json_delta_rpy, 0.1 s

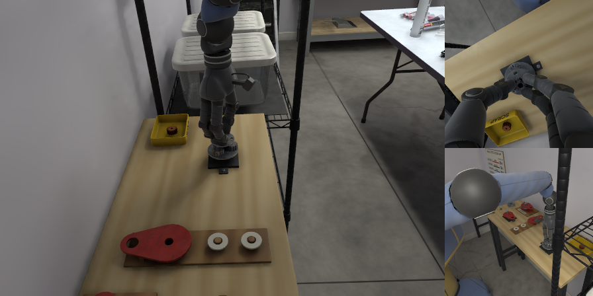R 774 64 84, 0 0 -100, -22 97 0, 11, tips 0 -18 176, 15 16 178, -15 16 178. Base. Camera 285 556 543, 57 -57 -59, -73 -68 -5

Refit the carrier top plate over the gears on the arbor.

{"arm": {"position": {"x": 0.1, "y": 0.0, "z": -2.2}, "grip": 0.00}}
